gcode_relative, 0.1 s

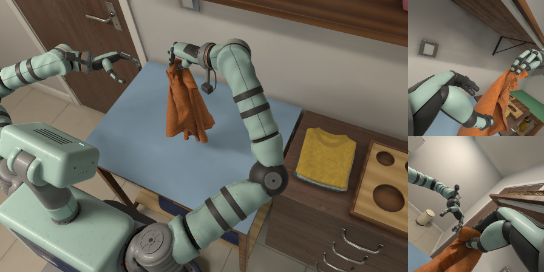R 500 -55 494, 5 58 -81, 7 81 58, 0, tips 12 30 105, 19 41 105, 3 44 107. L 469 93 431, -17 -92 -35, -98 20 -4, 52, tips 13 -7 105, 17 -72 106, 4 -72 105. Base. Camera -14 -481 1125, 45 32 -83, 46 -88 -10

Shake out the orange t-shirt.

T1 G91 G1 X0.0 Y0.0 Z0.0 A-0.3 B0.4 C1.5 S0.0
T2 G91 G1 X-0.4 Y-0.3 Z1.3 A-0.5 B0.7 C0.6 S53.0
